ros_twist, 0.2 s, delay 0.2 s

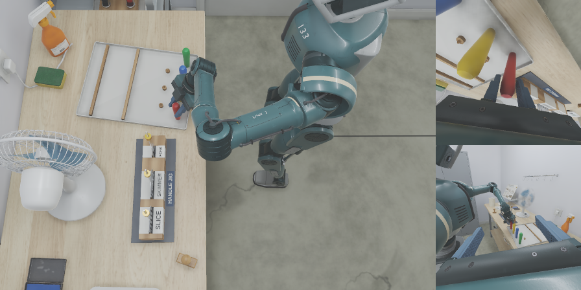R 275 -286 1283, 27 96 -7, 93 -25 27, 110. L 463 208 985, 40 31 -86, -63 77 -2, 33. Base. Camera 267 732 2235, 3 -32 -95, -99 -17 3

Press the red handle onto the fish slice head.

right_twist: {linear: {x: 0.000, y: 0.000, z: 0.000}, angular: {x: 0.00, y: 0.00, z: 0.00}}
right_gripper: {position: 0.110}
left_twist: {linear: {x: 0.000, y: 0.000, z: 0.000}, angular: {x: 0.00, y: 0.00, z: 0.00}}
left_gripper: {position: 0.000}
cmd_vel: {linear: {x: 0.000, y: 0.000}, angular: {z: 0.00}}
